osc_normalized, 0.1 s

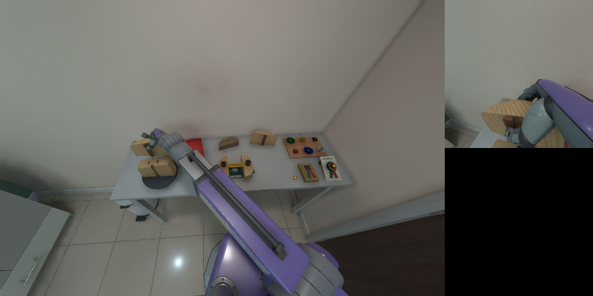R 346 685 236, -30 69 -66, 92 39 -1, 48, tips 14 14 122, 21 76 123, 4 78 123, -13 77 119, -28 72 107. Base. Camera 26 198 789, 58 20 -79, 33 -94 0

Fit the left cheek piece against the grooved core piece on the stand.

[0.003, -0.004, -0.034, 0.000, 0.000, 0.000, 0.29, 0.000, 0.000, 0.000, 0.000, 0.000, 0.000, 0.000, 0.000, 0.000, 0.000, 0.000, 0.000, 0.000, 0.000, 0.000, 0.000, 0.000, 0.000]
